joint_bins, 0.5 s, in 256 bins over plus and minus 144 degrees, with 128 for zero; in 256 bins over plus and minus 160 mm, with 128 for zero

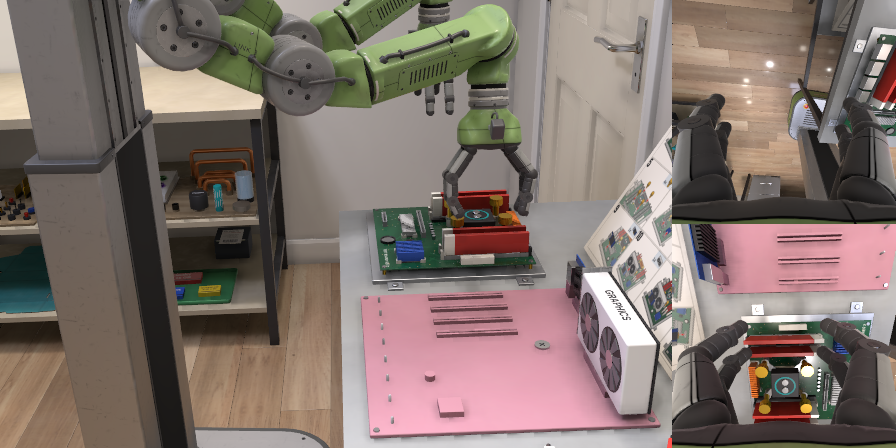R joints -26 2 47 50 118 132 -29, 503 -53 109, 2 -24 -97, -100 -7 0, 80, tips 18 -48 147, 18 48 147, -18 49 147, -18 -49 147. L joints 24 -9 46 82 75 -165 149, 435 356 169, 0 0 -100, 13 -99 0, 126, tips 18 74 147, 18 -74 147, -18 -74 147, -18 74 147. Torso joints 788. Base. Camera 368 -1186 588, -8 91 -41, 100 7 -4

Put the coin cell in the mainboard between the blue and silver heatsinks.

132 117 146 128 119 142 120 97 128 135 128 128 114 128 128 114 128 128 142 128 128 129 126 129 128 128 128 255 128 128 128 128 128 128 128 128 128 128 128 128 131 128 128 128
